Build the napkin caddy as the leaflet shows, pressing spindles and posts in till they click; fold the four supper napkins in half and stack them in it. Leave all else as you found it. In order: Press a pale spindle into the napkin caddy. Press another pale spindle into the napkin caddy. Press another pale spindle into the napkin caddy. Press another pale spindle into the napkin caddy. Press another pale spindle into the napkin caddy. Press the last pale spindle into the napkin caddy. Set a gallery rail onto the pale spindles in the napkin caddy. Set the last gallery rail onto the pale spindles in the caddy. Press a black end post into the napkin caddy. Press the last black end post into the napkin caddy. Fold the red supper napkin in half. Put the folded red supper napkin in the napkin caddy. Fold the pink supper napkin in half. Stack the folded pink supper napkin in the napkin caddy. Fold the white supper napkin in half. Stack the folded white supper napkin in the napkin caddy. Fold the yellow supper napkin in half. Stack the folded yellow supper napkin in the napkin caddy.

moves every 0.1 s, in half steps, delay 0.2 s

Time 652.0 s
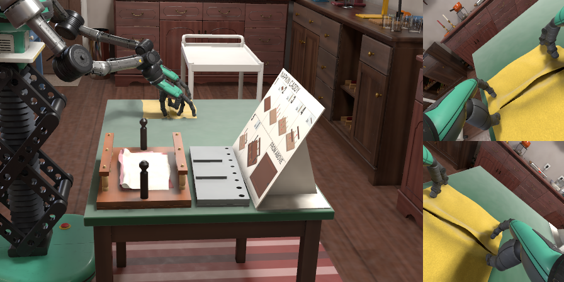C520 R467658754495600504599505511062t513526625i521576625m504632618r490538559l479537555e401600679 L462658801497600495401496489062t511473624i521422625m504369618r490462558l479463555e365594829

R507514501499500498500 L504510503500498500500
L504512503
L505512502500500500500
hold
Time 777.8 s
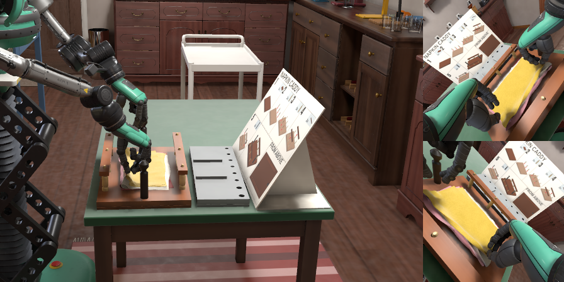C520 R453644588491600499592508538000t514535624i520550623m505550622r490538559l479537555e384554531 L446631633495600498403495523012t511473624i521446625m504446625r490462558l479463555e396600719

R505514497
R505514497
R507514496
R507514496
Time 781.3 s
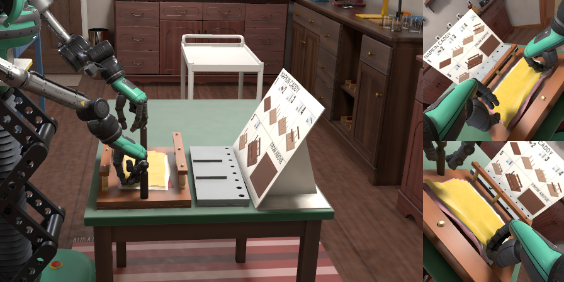C520 R450652588492600499592508538000t514535624i520550623m505550622r490538559l479537555e383557532 L446631633495600498403495523012t511473624i521446625m504446625r490462558l479463555e396600719

R511480499499500503500
R511478499
R512482496
hold
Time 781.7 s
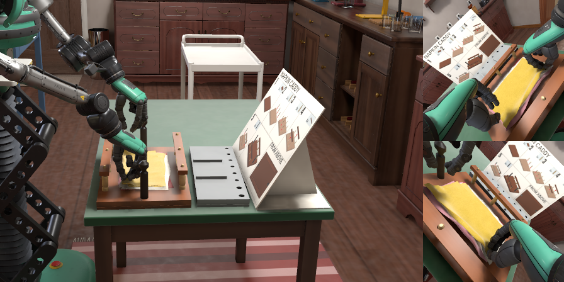C520 R450648587491600499592509538000t514535624i520550623m505550622r490538559l479537555e383555531 L446631633495600498403495523012t511473624i521446625m504446625r490462558l479463555e396600719

hold
R511500499 L503502501
R513494498
R513488498
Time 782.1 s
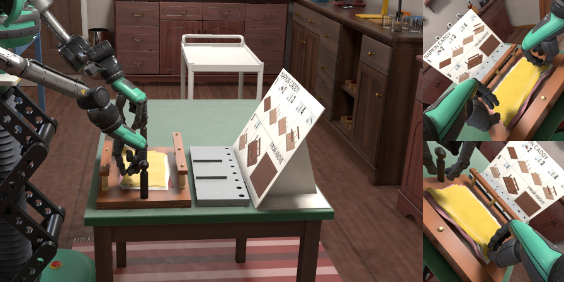C520 R450645587490600499592509538000t514535624i520550623m505550622r490538559l479537555e383552531 L446631633495600498403495523012t511473624i521446625m504446625r490462558l479463555e396600719

R513486498
R513482498
R513480500
R513480500499500498500
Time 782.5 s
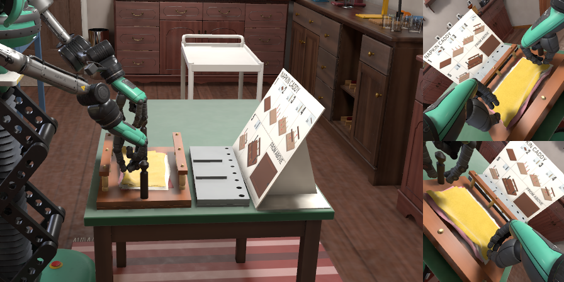C520 R451642587490600499592509538000t514535624i520550623m505550622r490538559l479537555e383549531 L446631634495600498403495523012t511473624i521446625m504446625r490462558l479463555e396600719

R513480500
R513478500
R513478500
R513482500
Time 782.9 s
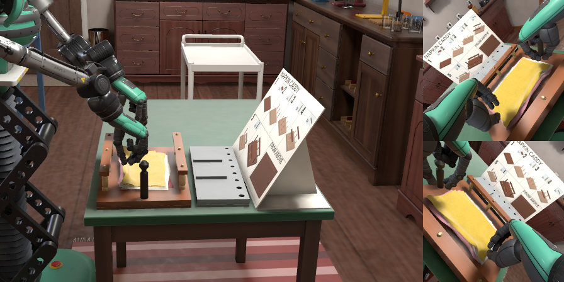C520 R451637588491600499592509538000t514535624i520550623m505550622r490538559l479537555e383545530 L446631633495600498403495523012t511473624i521446625m504446625r490462558l479463555e396600719

R513486500
R513490500
R512494501
R512498501499500498500
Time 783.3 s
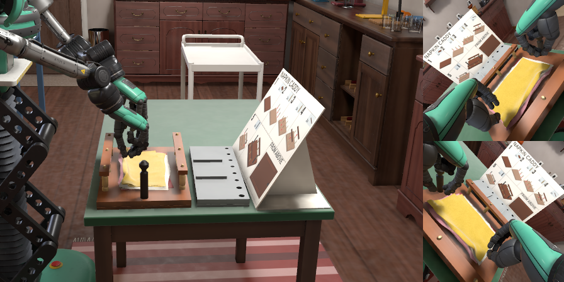C520 R451633588491600499592509538000t514535624i520550623m505550622r490538559l479537555e383543530 L446631633495600498403495523012t511473624i521446625m504446625r490462558l479463555e396600719

hold
hold
hold
L506508499
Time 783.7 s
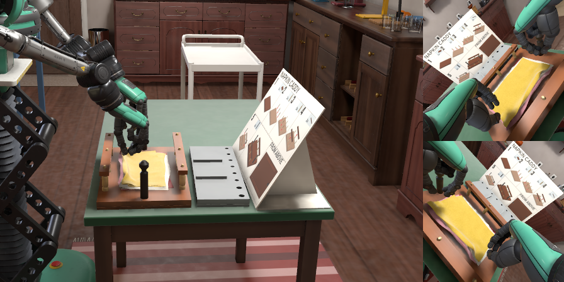C520 R451631588491600499592508538000t514535624i520550623m505550622r490538559l479537555e383541530 L446631633495600498403495523012t511473624i521446625m504446625r490462558l479463555e396600719

L511512499
L511512499499500498500
L510512497
L510514497
L511514499502500499500
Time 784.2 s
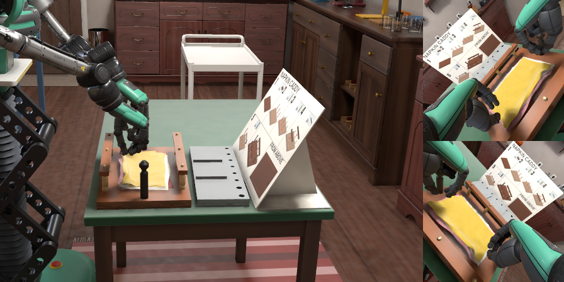C520 R452631588491600499592508538000t514535624i520550623m505550622r490538559l479537555e383541530 L447632633495600497403496523012t511473624i521446625m504446625r490462558l479463555e396600719

L511512499
L511512499
L511512499
L509514500499500498500
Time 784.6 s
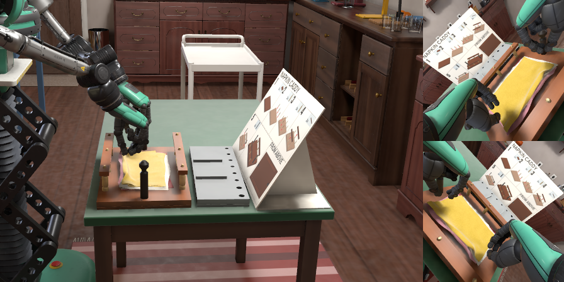C520 R452631588491600499592508538000t514535624i520550623m505550622r490538559l479537555e383541530 L449634633496600498403497523012t511473624i521446625m504446625r490462558l479463555e396600718

L508512498
L511514499
L511512499502500499500
L511512499
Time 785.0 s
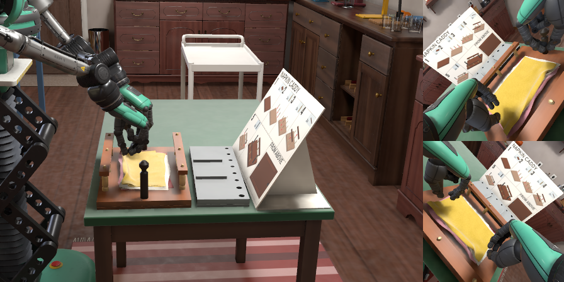C520 R452631588491600499592508538000t514535624i520550623m505550622r490538559l479537555e383541530 L450636633497600497403497523012t511473624i521446625m504446625r490462558l479463555e396600718

L510512497501502497500
L510514497
L511514499
L511512499
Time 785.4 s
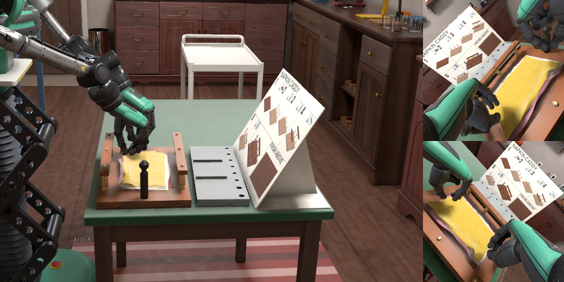C520 R452631588491600499592508538000t514535624i520550623m505550622r490538559l479537555e383541530 L452638633498600498403499524012t511473624i521446625m504446625r490462558l479463555e396600718

L508512498499500498500
L508514498
L509516500
L508514498
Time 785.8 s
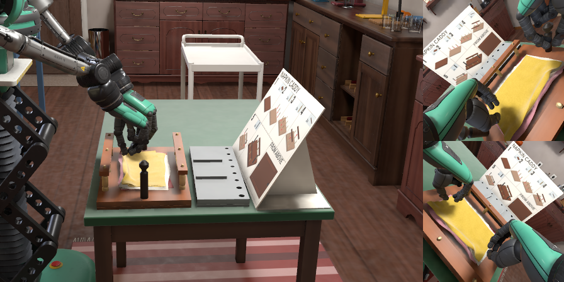C520 R452631588491600499592508538000t514535624i520550623m505550622r490538559l479537555e383541530 L453640633499600498403499524012t511473624i521446625m504446625r490462558l479463555e396600717

L508514498
L506516499502500499500
L504516500
L504514500
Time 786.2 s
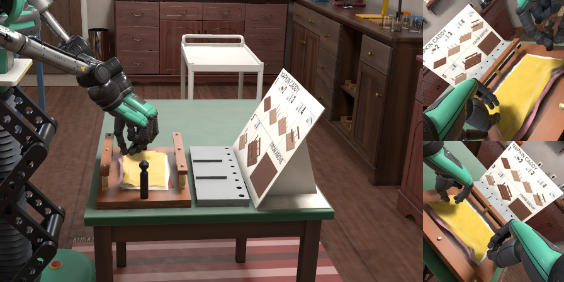C520 R452631588491600499592508538000t514535624i520550623m505550622r490538559l479537555e383541530 L454642633499600498403500523012t511473624i521446625m504446625r490462558l479463555e396600717

L506516499
L506516499
L504516498
L504516498
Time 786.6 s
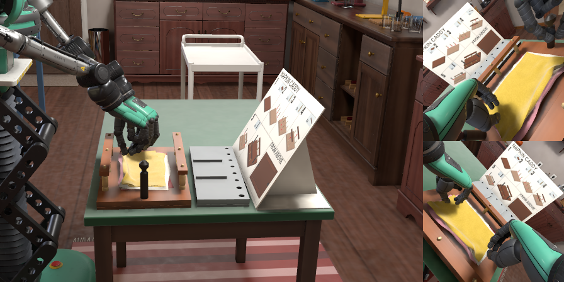C520 R451631588491600499592508538000t514535624i520550623m505550622r490538559l479537555e383541530 L455644633500600498403500523012t511473624i521446625m504446625r490462558l479463555e396600716

L504516500
L504516500
L503516501
L504514498
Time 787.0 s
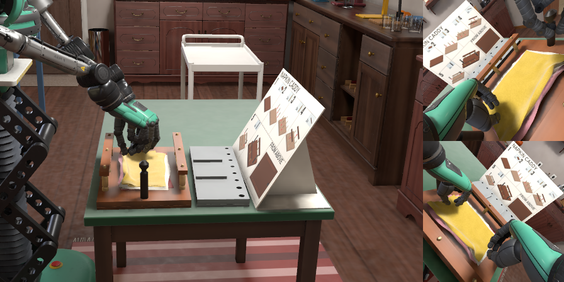C520 R451631588491600499592508538000t514535624i520550623m505550622r490538559l479537555e383541530 L455647633500600498403500523012t511473624i521446625m504446625r490462558l479463555e395601716

L504510500
hold
hold
hold
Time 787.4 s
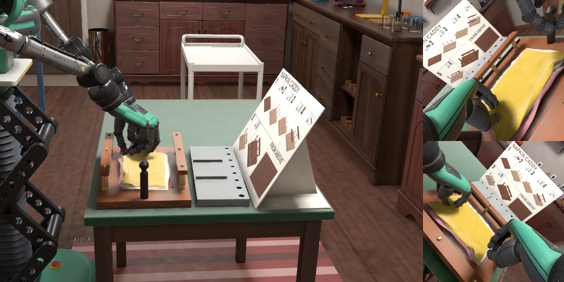C520 R452631588491600499592508538000t514535624i520550623m505550622r490538559l479537555e383541530 L455649633499600498403500523012t511473624i521446625m504446625r490462558l479463555e395601716

hold
L504506498
hold
L502506499
L503508501
L504508500
L504508498
